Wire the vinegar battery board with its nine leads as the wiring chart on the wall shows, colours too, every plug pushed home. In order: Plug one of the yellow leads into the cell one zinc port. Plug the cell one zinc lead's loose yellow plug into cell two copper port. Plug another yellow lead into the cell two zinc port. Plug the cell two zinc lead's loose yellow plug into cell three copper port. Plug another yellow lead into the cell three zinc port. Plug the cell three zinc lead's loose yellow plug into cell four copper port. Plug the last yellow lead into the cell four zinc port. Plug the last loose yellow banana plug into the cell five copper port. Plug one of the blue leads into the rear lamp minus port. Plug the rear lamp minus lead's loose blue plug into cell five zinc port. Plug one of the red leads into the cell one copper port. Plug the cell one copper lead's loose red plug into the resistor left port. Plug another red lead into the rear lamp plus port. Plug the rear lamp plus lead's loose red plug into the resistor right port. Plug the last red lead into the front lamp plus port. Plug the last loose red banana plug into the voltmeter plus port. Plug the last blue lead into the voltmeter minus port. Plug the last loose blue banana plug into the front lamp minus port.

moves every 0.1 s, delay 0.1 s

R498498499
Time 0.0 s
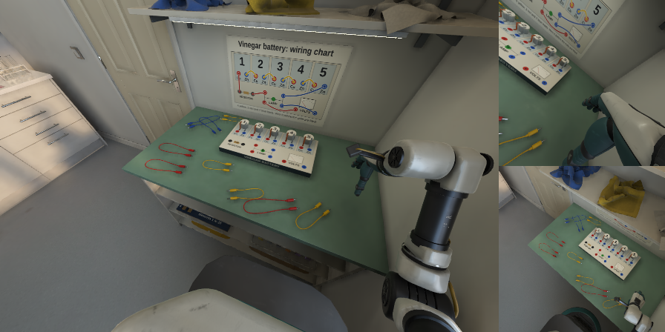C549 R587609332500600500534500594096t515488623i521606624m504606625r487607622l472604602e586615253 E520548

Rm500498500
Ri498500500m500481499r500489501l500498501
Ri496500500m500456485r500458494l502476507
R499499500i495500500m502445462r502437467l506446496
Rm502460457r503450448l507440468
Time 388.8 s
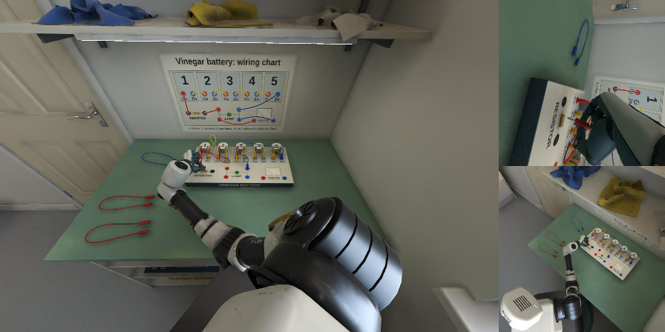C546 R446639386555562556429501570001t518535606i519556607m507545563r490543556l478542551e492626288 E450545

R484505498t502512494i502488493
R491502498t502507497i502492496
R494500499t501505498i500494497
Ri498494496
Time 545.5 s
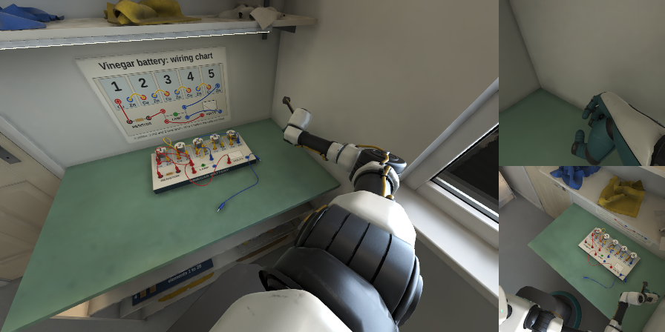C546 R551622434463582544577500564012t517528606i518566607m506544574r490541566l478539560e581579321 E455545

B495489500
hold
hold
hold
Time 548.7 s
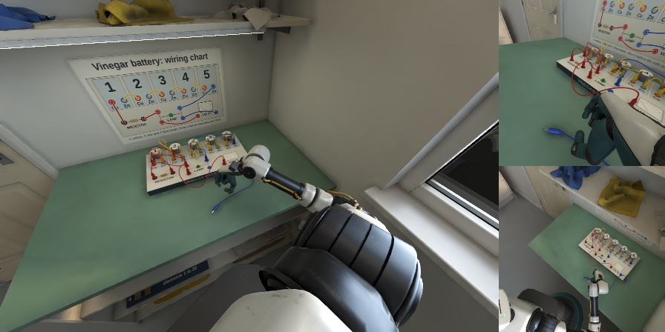C546 R473643351472588462422502563013t517527606i518567607m506544574r490541566l478539560e569613306 E455545

R497509497500499501500
hold
R500500499
hold
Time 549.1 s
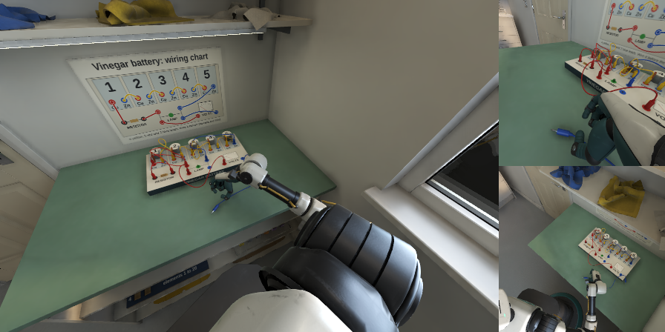C546 R470647348471587461420500560013t517527606i518567607m506544574r490541566l478539560e566618302 E455545

hold
hold
R499499500
R499499501
hold
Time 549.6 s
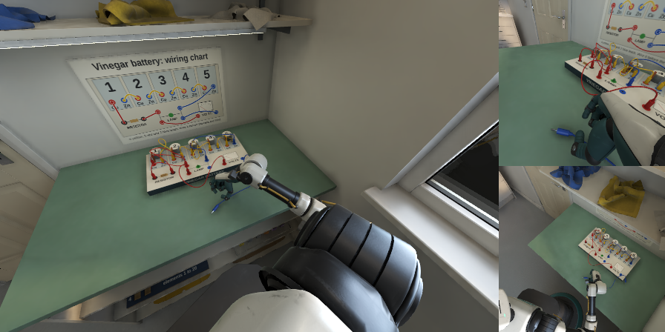C546 R470648348471587461420500560013t517527606i518567607m506544574r490541566l478539560e566618302 E455545

hold
hold
R497499496
R496501492500498500500
R493504486500493500500
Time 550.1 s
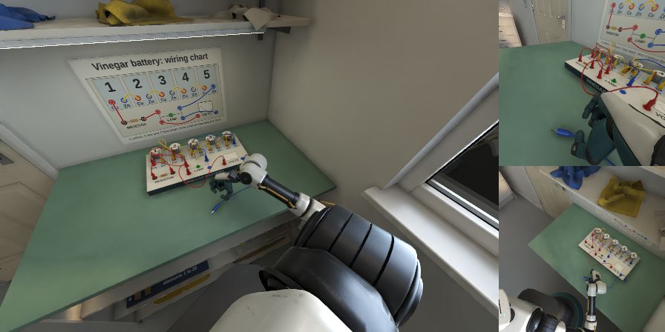C546 R469648347471587461420500559013t517527606i518567607m506544574r490541566l478539560e565618301 E455545

R491507482500490500500
R491512482500492500500
R494516485
R497518491
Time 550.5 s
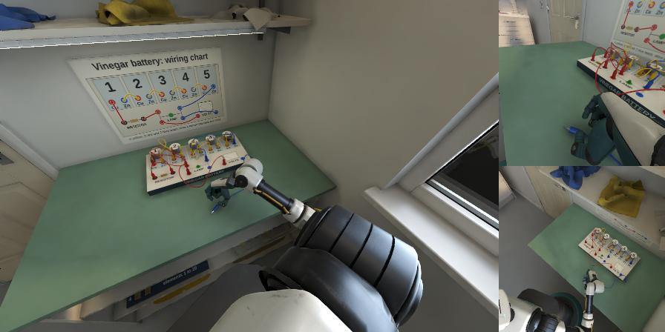C546 R467652341475587458414500550013t517527606i518567607m506544574r490541566l478539560e560623298 E455545

R499516497
R499511499
R499507500
R499505500
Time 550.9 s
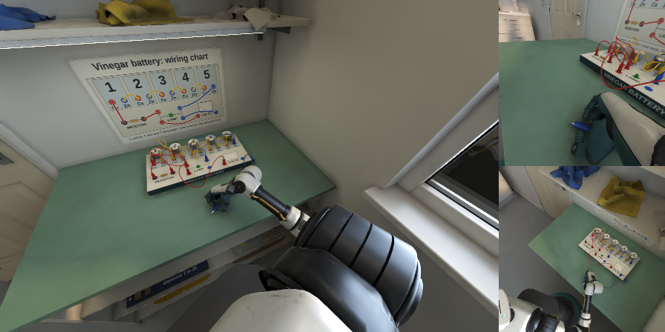C546 R466658339475587458414500550013t517527606i518567607m506544574r490541566l478539560e557626293 E455545

R499504500
hold
R500500499
hold
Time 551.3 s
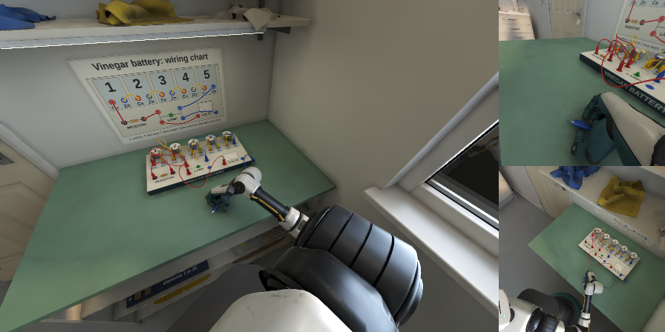C546 R466660340475587458414500550013t518527606i518567607m506544574r490541566l478539560e556627293 E455545

hold
Rt499499501
Rt500504501i500495501
hold
Ri500495500
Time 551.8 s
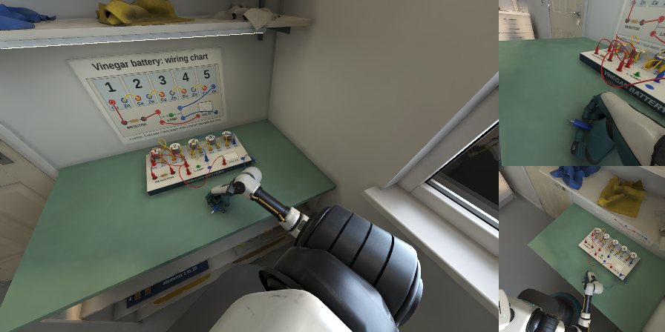C546 R466660340475587458414500550010t518529606i518565608m506544574r490541566l478539560e557627292 E455545

Rt500503500i501495500
Ri501495500
Rt499498500i500495500
Rt499496500i500495500
